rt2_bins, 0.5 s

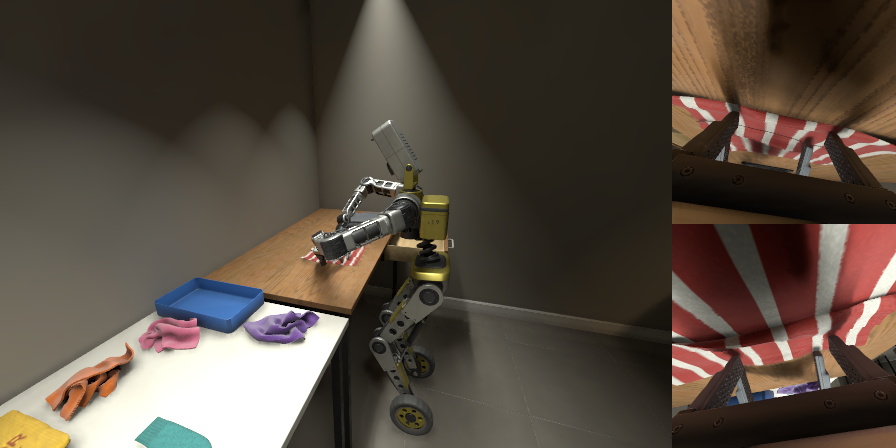R 396 19 842, -2 64 -77, -100 -2 1, 105. L 411 66 839, 1 -64 -77, 100 1 0, 106. Base. Camera -75 1284 1430, 33 -90 -29, -94 -34 -3

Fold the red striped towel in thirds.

0 128 128 128 128 128 128 11 128 128 123 128 128 128 10 128 128 128
